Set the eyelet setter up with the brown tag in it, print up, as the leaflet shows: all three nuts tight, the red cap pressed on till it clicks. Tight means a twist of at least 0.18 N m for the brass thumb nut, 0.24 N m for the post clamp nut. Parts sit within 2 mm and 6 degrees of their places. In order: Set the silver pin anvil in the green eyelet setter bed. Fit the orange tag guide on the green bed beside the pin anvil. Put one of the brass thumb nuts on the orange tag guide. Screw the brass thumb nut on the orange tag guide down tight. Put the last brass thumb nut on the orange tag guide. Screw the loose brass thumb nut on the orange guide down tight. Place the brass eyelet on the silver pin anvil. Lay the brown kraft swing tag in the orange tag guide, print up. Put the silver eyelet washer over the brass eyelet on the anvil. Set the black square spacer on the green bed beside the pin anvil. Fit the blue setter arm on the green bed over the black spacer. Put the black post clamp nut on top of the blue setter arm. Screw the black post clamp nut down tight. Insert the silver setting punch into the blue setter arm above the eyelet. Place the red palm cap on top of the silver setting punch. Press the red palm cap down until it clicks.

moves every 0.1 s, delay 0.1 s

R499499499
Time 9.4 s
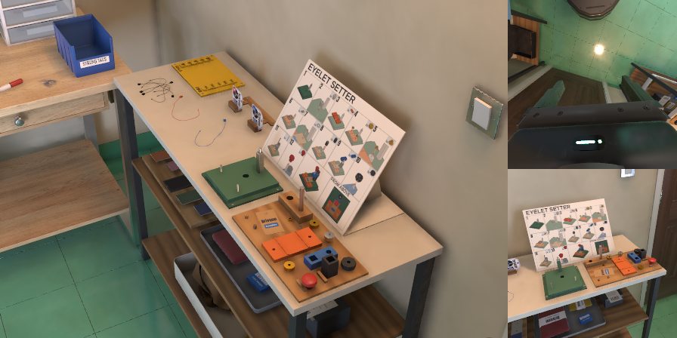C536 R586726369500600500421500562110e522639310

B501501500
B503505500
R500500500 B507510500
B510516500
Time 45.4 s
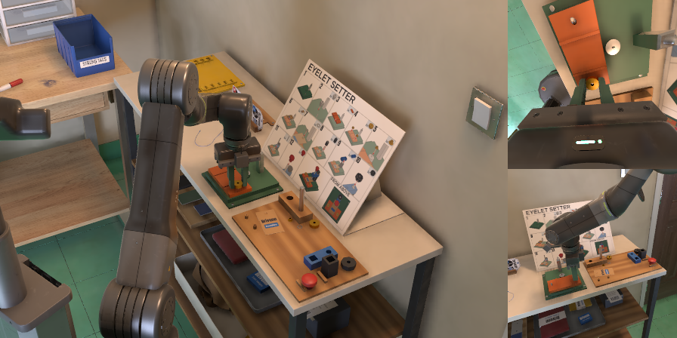C536 R489773605500600499597500524023e459660537

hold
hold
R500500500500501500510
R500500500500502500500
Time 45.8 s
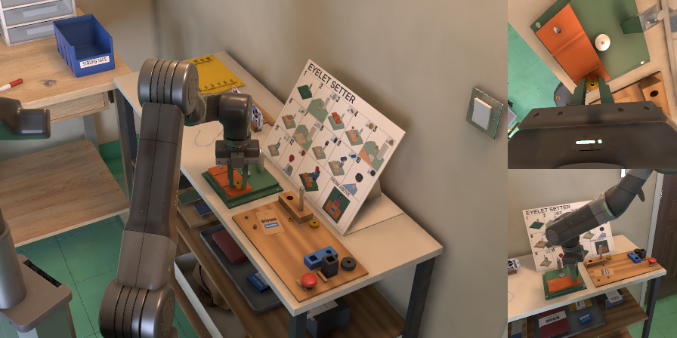C536 R489773605500600500600500504023e459660537

R500501499501499500500
R500502499501494500500
R500500498500482500500
R500499499500470500500
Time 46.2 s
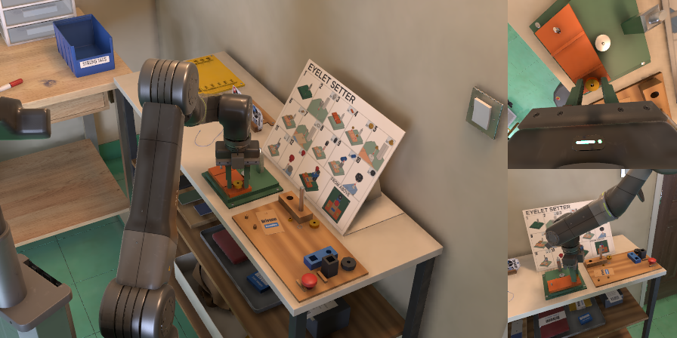C536 R489774605500600500600500506033e459661537

R500499499500458500500
R500499499500449500500
R500499499500446500500
R500499499500445500500
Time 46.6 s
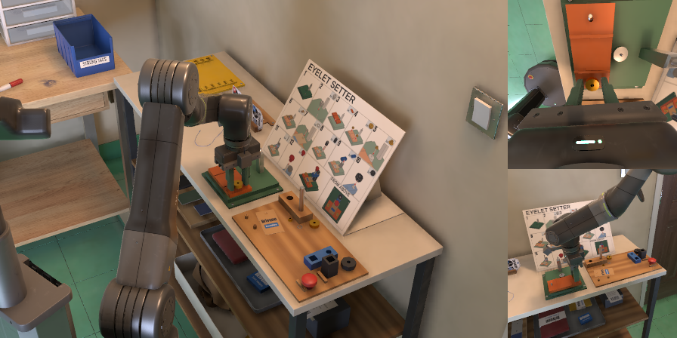C536 R489774605500600500579500562033e459661537

R500499498500445500500
R500499498500445500500
R500499499500445500500
R500499499500445500500
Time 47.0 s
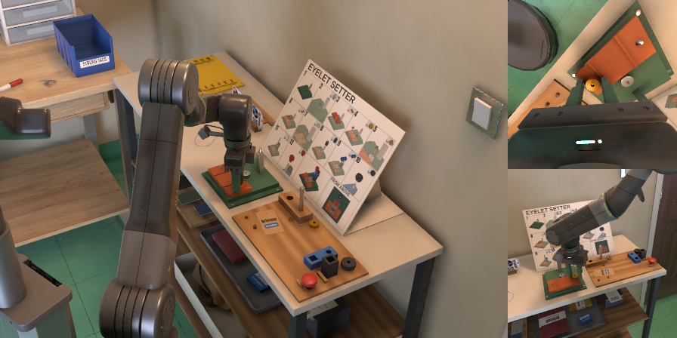C536 R489774605500600500507500600033e459660537

R500499499500445500500
R500499499500445500500
R500499499500446500500
R500499499500446500500
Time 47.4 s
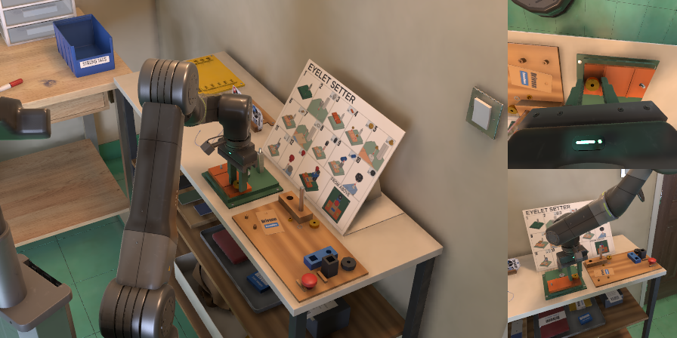C536 R489774605500600500430500572033e459660537

R500499499500445500500
R500500499500445500500
R500500498500445500500
R500499498500445500500
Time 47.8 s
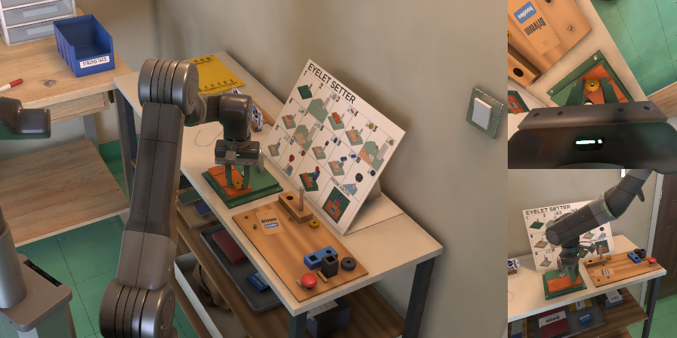C536 R489774605500600500400500497033e459661537

R500499499500445500500
R500499499500445500500
R500499499500445500500
R500499499501445500500
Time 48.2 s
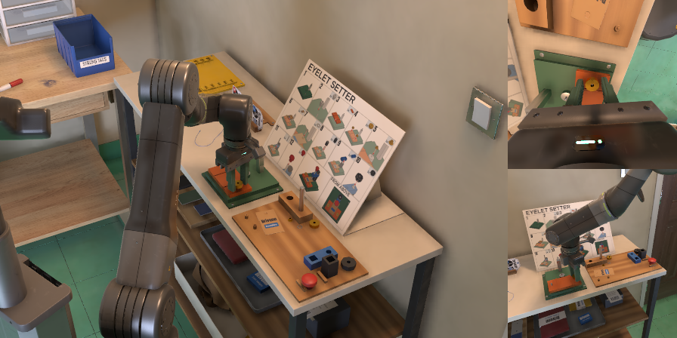C536 R489774605500600500435500424033e459661537

R500499499501445500500
R501499499500445499500
R501499499500445499500
R500499499500447500479
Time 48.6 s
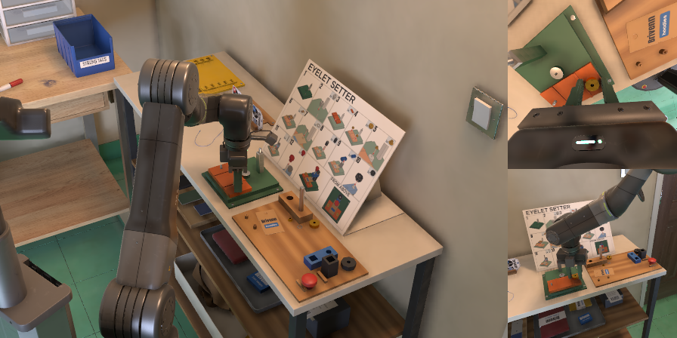C536 R489774605500600500514500401033e459660537

R500499498500454500500
R500499499500464500500
R500499499500481500500
R500500499500498500500
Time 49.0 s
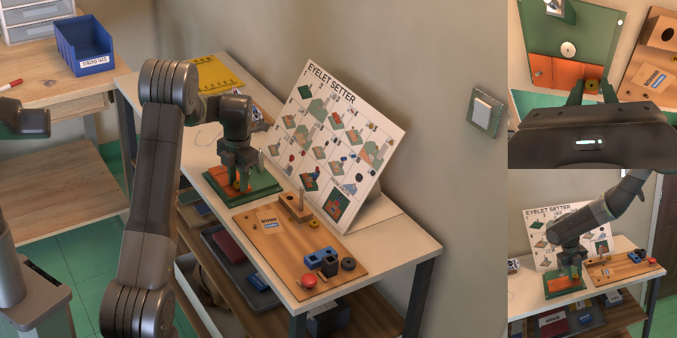C536 R489774605500600500574500432026e459660537

R500500498500515500500
R500500499500529500500
R500500499500542500500
R500500499500551500500
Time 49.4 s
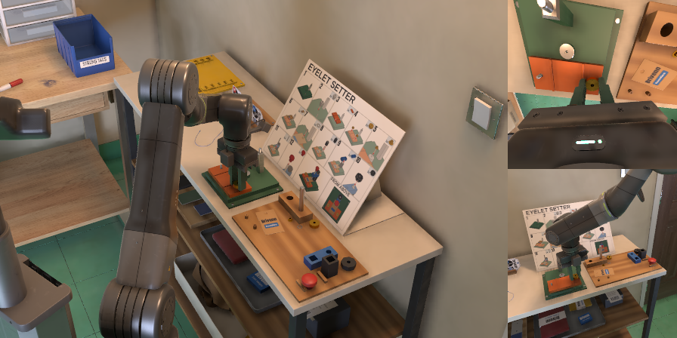C536 R489774605500600500560500420023e459661537

R500500499501555500500
R500500499501555500500
R500499499500555500500
R500499499500555500500
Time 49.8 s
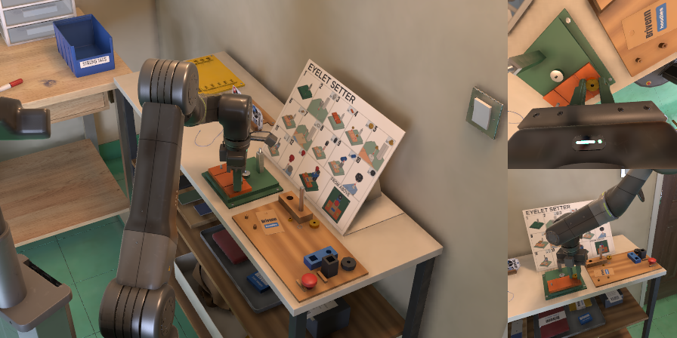C536 R489774605500600500485500401023e459660537

R500499499501555500500
R500499499501555500500
R500499499500555500500
R500499499500555500500
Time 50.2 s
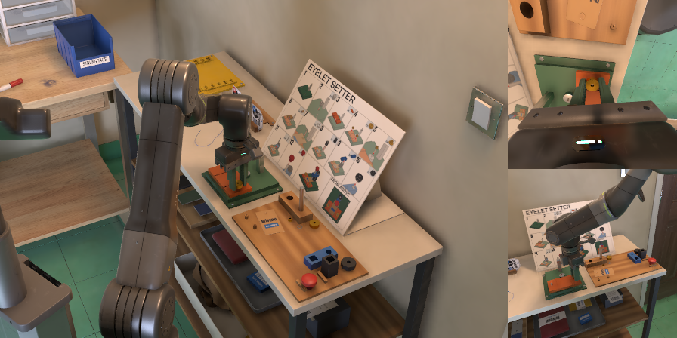C536 R489774605500600500416500445023e459660537

R500499499501555500500
R500499499501555500500
R500499499500555500500
R500499499500555500500
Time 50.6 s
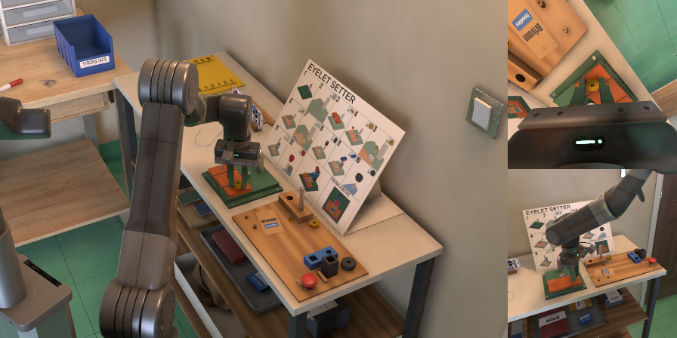C536 R489774605500600500403500526023e459660537

R500499499501555500500
R500499499501555500500
R500499499500555500500
R500499499500555500500
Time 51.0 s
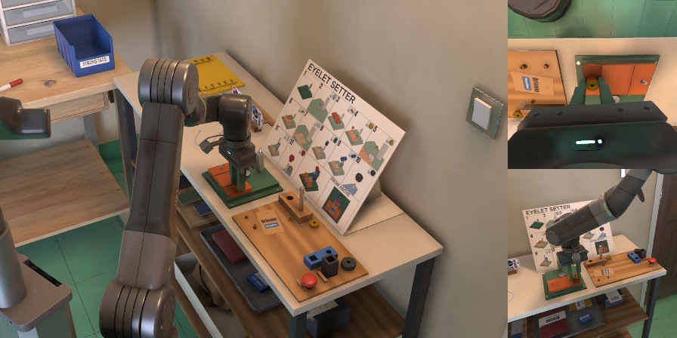C536 R489774605500600500454500589023e459660537

R500499499501555500500
R500499499500554500500
R500499499500555500500
R500499499501555500500
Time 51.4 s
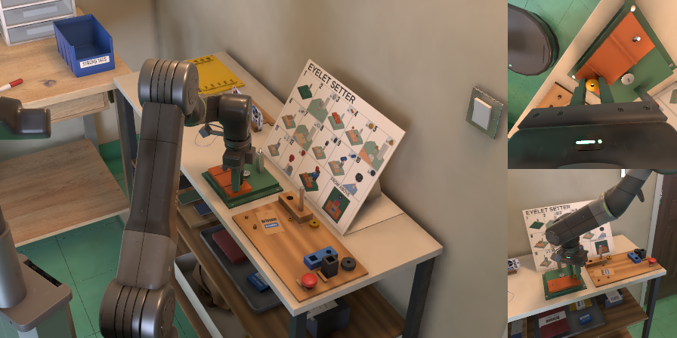C536 R489774605500600500535500594023e459661537

R500499499501555500500
R500499499500554500500
R500499498500546500500
R500499498501536500500
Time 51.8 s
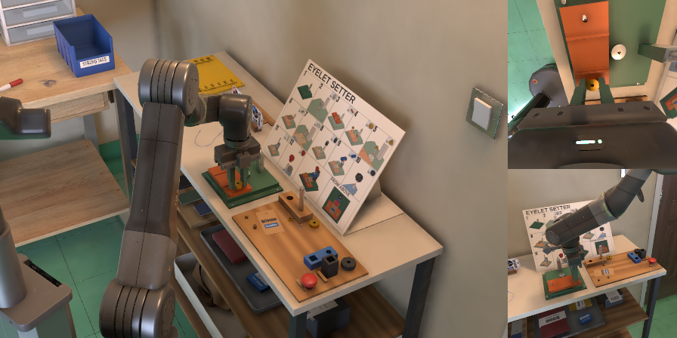C536 R489774605500600500593500537023e459661537

R500499498500521500500
hold
hold
hold
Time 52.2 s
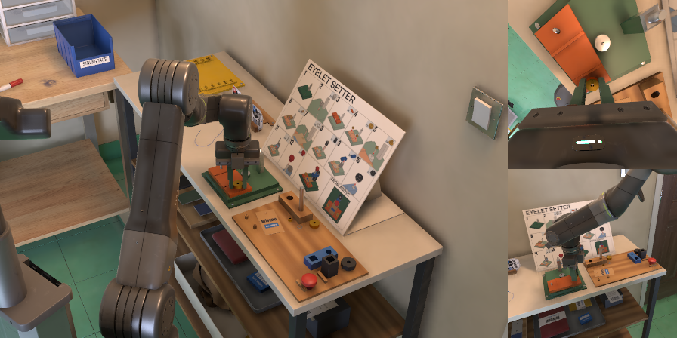C536 R489774605500600500600500504023e459660537

R500499498500501500510
hold
R500499498500499500500
R500499499500494500500
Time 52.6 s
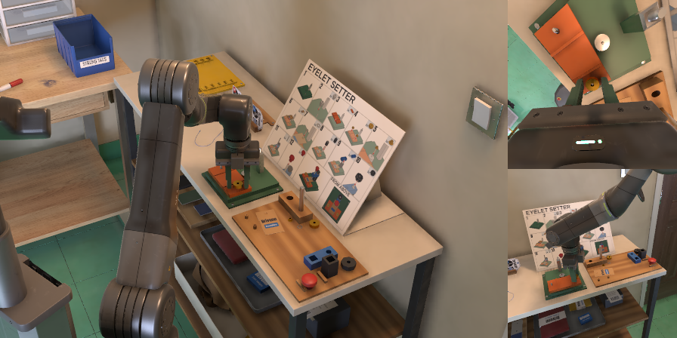C536 R489774605500600500600500503033e459660537

R500499500500483500500
R500499499500470500500
R500499499500458500500
R500499499500450500500
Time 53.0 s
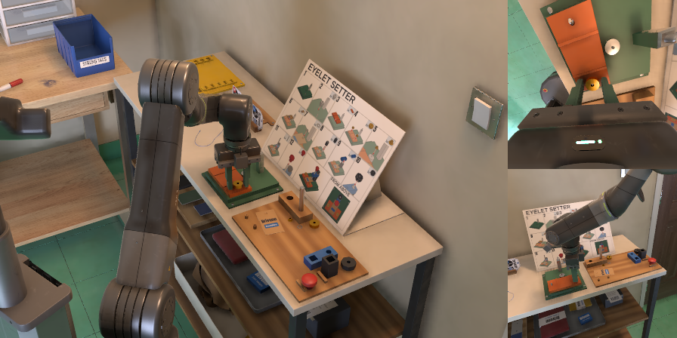C536 R489774605500600500593500536033e459660537

R500499499500446500500
R500499499500445500500
R500499499500445500500
R500499499500445500500
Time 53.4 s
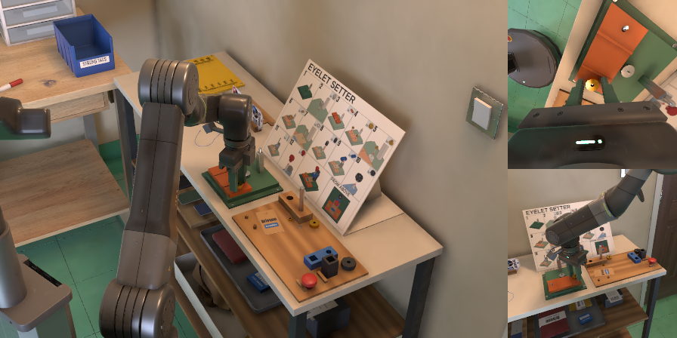C536 R489774605500600500538500593033e459661537

R500499498500445500500
R500499498500445500500
R501499499500445500500
R501500499500445500500
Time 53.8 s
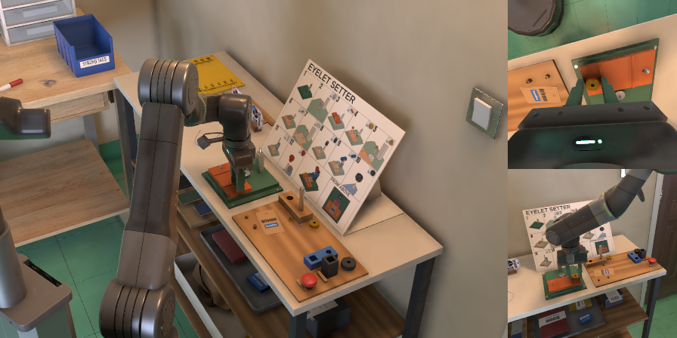C536 R489774605500600500456500590033e459660537

R500500499500445500500
R500499499500445500500
R500499499500445500500
R500499499500445500500
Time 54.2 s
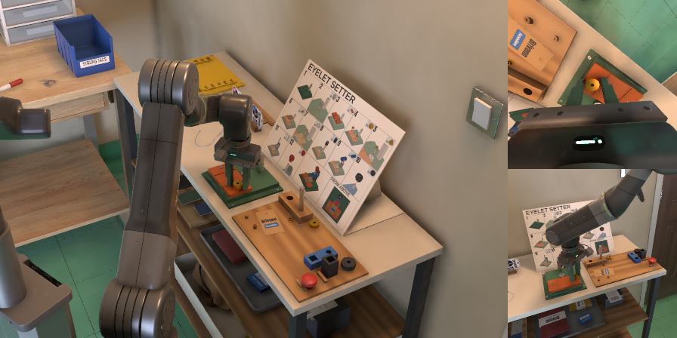C536 R489774605500600500404500528033e459661537

R500499499500445500500
R500499499500445500500
R500499498500446500500
R500499498500446500500
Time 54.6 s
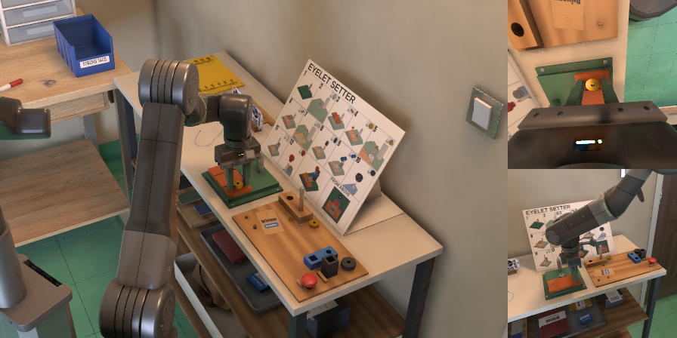C536 R489774605500600500415500447033e459661537

R500499499500445500500
R500499499500445500500
R500499499501445500500
R500499499501445500500
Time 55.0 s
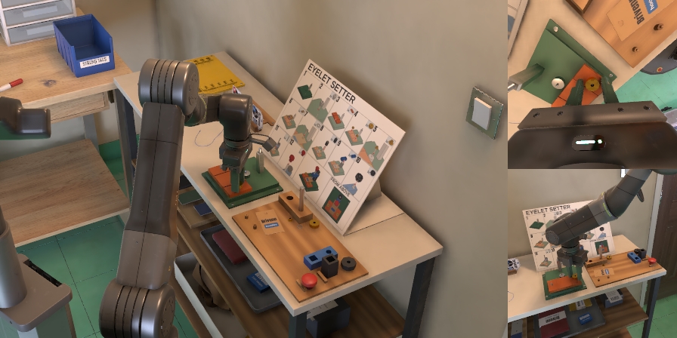C536 R489774605500600500482500402033e459661537

R500499499500445500500
R500499499500447500479
R500500499500454500500
R500499498500464500500
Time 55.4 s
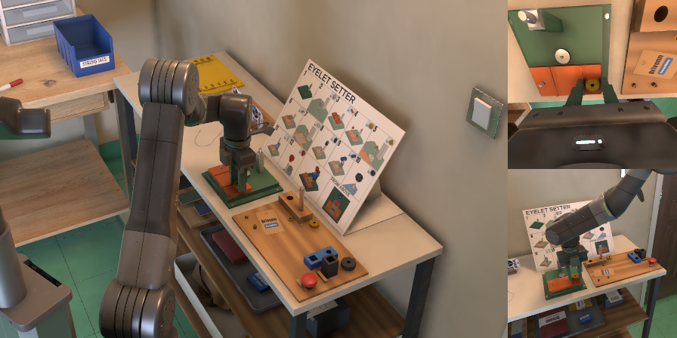C536 R489774605500600500559500419033e459661537

R500499499500480500500
R500499499501497500500
R500499499501515500500
R500499499500530500500
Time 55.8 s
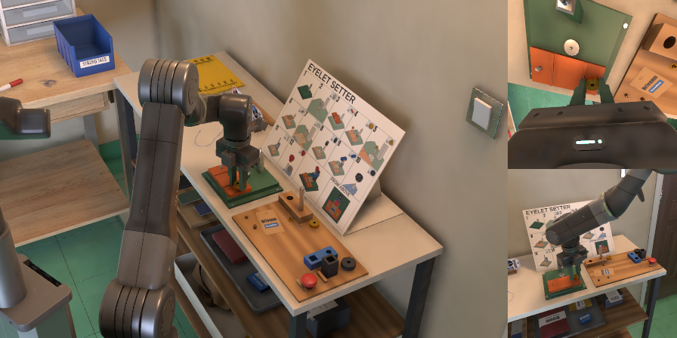C536 R489774605500600500574500433023e459660537

R500499499500542500500
R500499499500551500500
R500499499500554500500
R500499499500555500500
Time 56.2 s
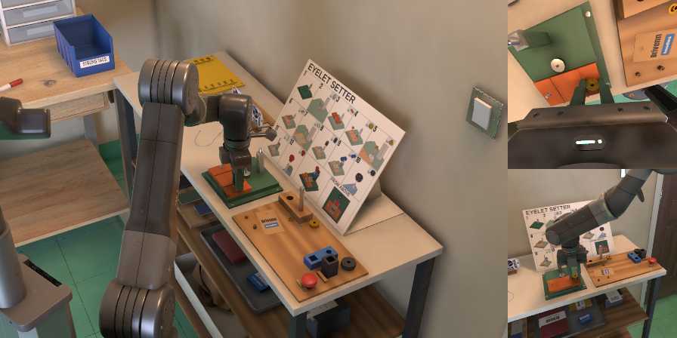C536 R489774605500600500516500401023e459661537

R500499499500555500500
R500499499500555500500
R500499499500555500500
R500499499500555500500
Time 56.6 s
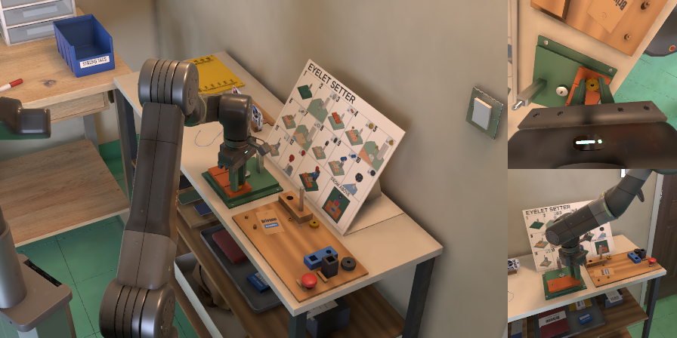C536 R489774605500600500437500422023e459661537

R500499499500555500500
R500499499500555500500
R500499499500555500500
R500499499500555500500
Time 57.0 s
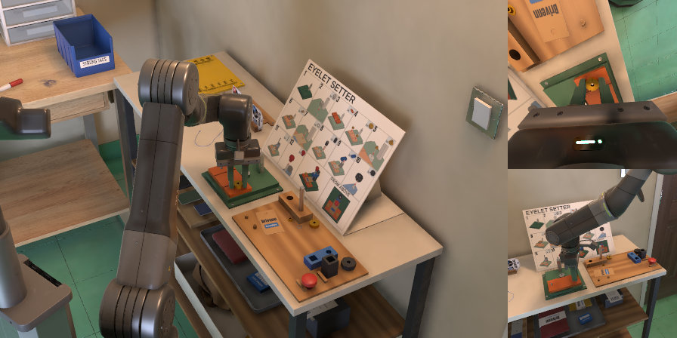C536 R489774605500600500400500494023e459661537

R500499499500555500500
R500499499500555500500
R500499499500555500500
R500499499500555500500
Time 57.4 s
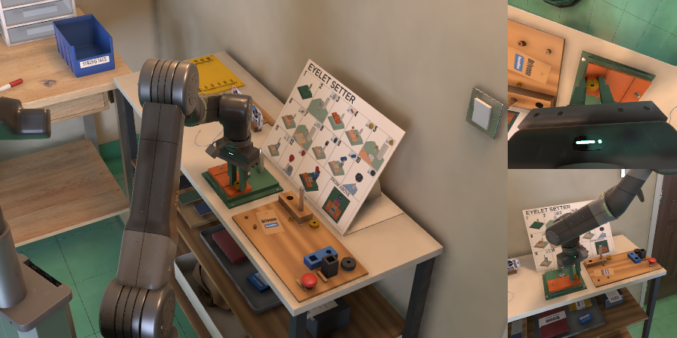C536 R489774605500600500429500570023e459661537

R500499499500555500500
R500499499500555500500
R500499499500555500500
R500499499500555500500
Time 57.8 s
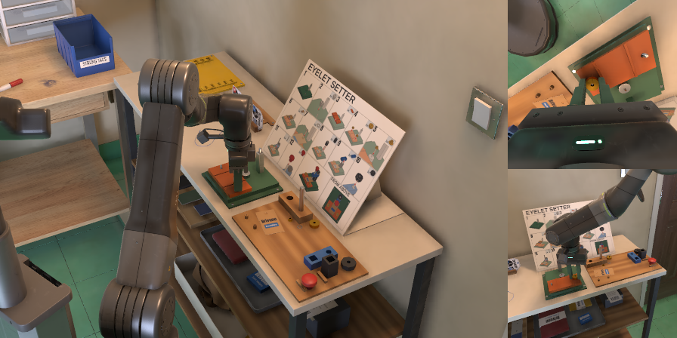C536 R489774605500600500505500600023e459661537

R500499499500555500500
R500499499500555500500
R500499499500555500500
R500499499500553500500
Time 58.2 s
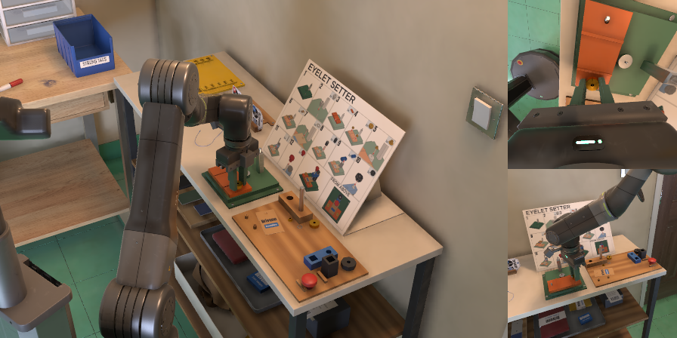C536 R489774605500600500577500564023e459661537

R500499499500546500500
R500499499500536500500
R500499499500520500500
R500499499500507500500
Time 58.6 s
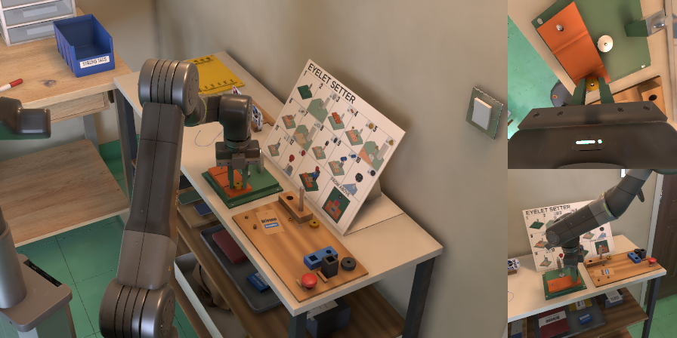C536 R489774605500600500600500507023e459661537

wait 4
R500498498
R501498498
hold
hold
R501498498500501500510
hold
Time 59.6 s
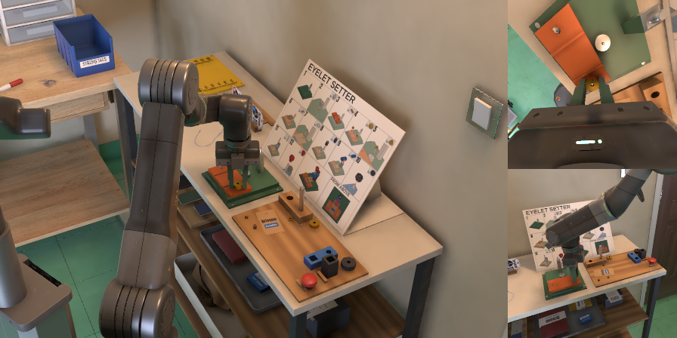C536 R489774605500600500600500504023e459660537

R501498498500499500500
R501498498500495500500
R500499499500483500500
R499500499500470500500
